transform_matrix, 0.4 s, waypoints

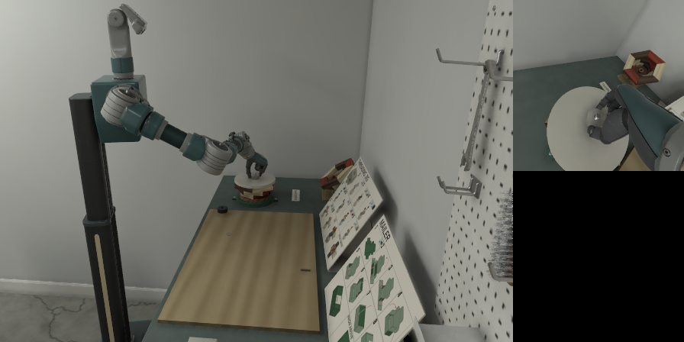R 544 190 984, -8 22 -97, 93 36 1, 22, tips 15 21 125, 15 70 126, 7 45 63, -10 43 56, -22 42 51. Base. Camera 335 -1541 1648, 12 93 -35, 99 -12 0
matrix: -0.351 0.933 -0.077 0.544 0.906 0.359 0.224 0.190 0.237 0.009 -0.971 0.984; gripper: 0.022; thumb: 0.015 0.021 0.125; index: 0.015 0.070 0.126; middle: 0.007 0.045 0.063; ring: -0.010 0.043 0.056; little: -0.022 0.042 0.051
base: 0.000 0.000 0.000

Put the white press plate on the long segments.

matrix: -0.349 0.934 -0.076 0.545 0.907 0.357 0.223 0.190 0.236 0.009 -0.972 0.983; gripper: 0.071; thumb: 0.015 -0.012 0.122; index: 0.015 0.105 0.124; middle: 0.006 0.044 0.073; ring: -0.010 0.041 0.064; little: -0.021 0.039 0.058
